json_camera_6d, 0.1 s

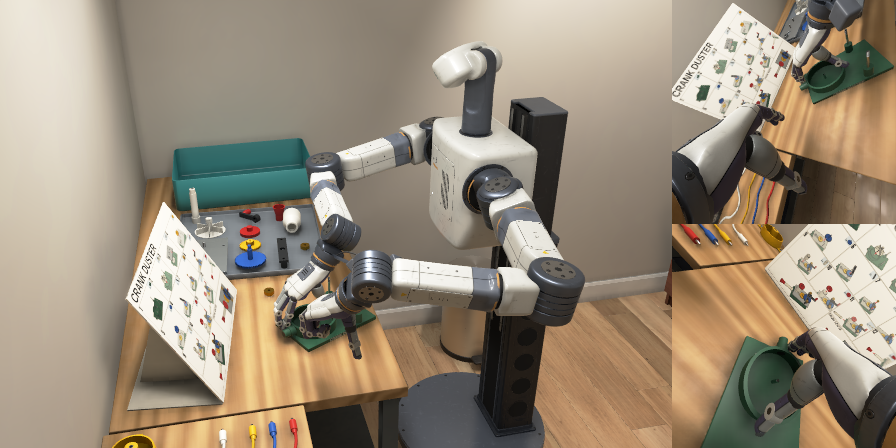R -70 222 1533, 3 88 47, -89 23 -39, 96, tips 21 -29 113, 13 99 126, 2 102 126, -12 101 122, -28 100 105. L -6 230 1293, 2 89 45, 78 27 -57, 96, tips 15 12 123, 23 -106 124, 6 -106 125, -10 -40 66, -22 -39 60. Base. Camera 926, -2 -89 -45
{"right": {"position": [-0.070, 0.222, 1.533], "rotation": [0.450, 0.409, -0.794, -0.893, 0.231, -0.387], "gripper": 0.096, "thumb": [0.021, -0.029, 0.113], "index": [0.013, 0.099, 0.126], "middle": [0.002, 0.102, 0.126], "ring": [-0.012, 0.101, 0.122], "little": [-0.028, 0.100, 0.105]}, "left": {"position": [-0.006, 0.230, 1.293], "rotation": [0.626, -0.366, 0.689, 0.780, 0.268, -0.566], "gripper": 0.096, "thumb": [0.015, 0.012, 0.123], "index": [0.023, -0.106, 0.124], "middle": [0.006, -0.106, 0.125], "ring": [-0.010, -0.040, 0.066], "little": [-0.022, -0.039, 0.060]}, "base": [0.000, 0.000, 0.000]}

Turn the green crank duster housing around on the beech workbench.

{"right": {"position": [-0.072, 0.230, 1.525], "rotation": [0.556, 0.370, -0.745, -0.831, 0.273, -0.485], "gripper": 0.096, "thumb": [0.016, -0.018, 0.118], "index": [0.021, 0.103, 0.125], "middle": [0.004, 0.102, 0.126], "ring": [-0.012, 0.101, 0.121], "little": [-0.028, 0.100, 0.105]}, "left": {"position": [-0.007, 0.233, 1.292], "rotation": [0.626, -0.368, 0.688, 0.780, 0.269, -0.565], "gripper": 0.096, "thumb": [0.015, 0.012, 0.123], "index": [0.023, -0.106, 0.124], "middle": [0.006, -0.106, 0.125], "ring": [-0.010, -0.040, 0.066], "little": [-0.021, -0.039, 0.060]}, "base": [0.000, 0.000, 0.000]}
